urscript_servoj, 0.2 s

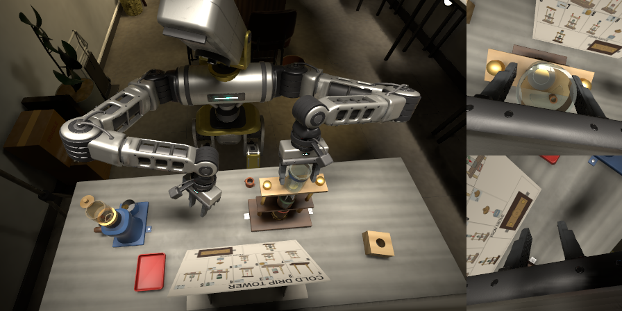R joints 109 26 -106 116 -93 89 -49, 404 -105 1004, 25 -23 -94, -68 -73 0, 40. L joints 108 56 -79 130 -85 98 -104, 370 190 1112, 35 1 -94, 3 -100 0, 78. Torso joints 424. Base. Camera 642 6 1705, -52 1 -86, 5 100 -2
servoj([1.9089, 0.4547, -1.8500, 2.0241, -1.6187, 1.5550, -0.8562]) # right
rq_move(163) # right
servoj([1.8773, 0.9717, -1.3763, 2.2738, -1.4922, 1.7188, -1.8066]) # left
rq_move(75) # left
set_torso([0.424])
set_base([0.000, 0.000, 0.0000])

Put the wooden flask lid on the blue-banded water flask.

servoj([1.9393, 0.5487, -1.8616, 2.0960, -1.6178, 1.5571, -0.8812]) # right
rq_move(135) # right
servoj([1.9355, 0.9615, -1.3482, 2.2606, -1.4207, 1.7564, -1.7987]) # left
